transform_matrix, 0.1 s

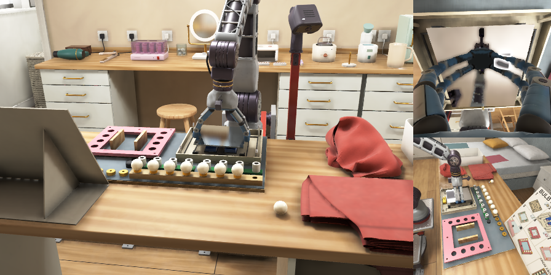R 644 -48 865, -3 -4 -100, -2 -100 4, 126, tips 18 -79 143, 18 79 143, -18 79 144, -18 -79 144. Base. Camera 1786 86 1314, -92 -15 -37, -15 99 -2
matrix: 1.000 -0.016 -0.026 0.644 -0.017 -0.999 -0.037 -0.048 -0.026 0.037 -0.999 0.865; gripper: 0.126; thumb: 0.018 -0.079 0.143; index: 0.018 0.079 0.143; middle: -0.018 0.079 0.144; ring: -0.018 -0.079 0.144
base: 0.000 0.000 0.000

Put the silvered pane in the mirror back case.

matrix: 1.000 -0.016 -0.024 0.644 -0.017 -0.999 -0.032 -0.048 -0.024 0.033 -0.999 0.864; thumb: 0.018 -0.062 0.148; index: 0.018 0.053 0.150; middle: -0.018 0.050 0.151; ring: -0.018 -0.050 0.152
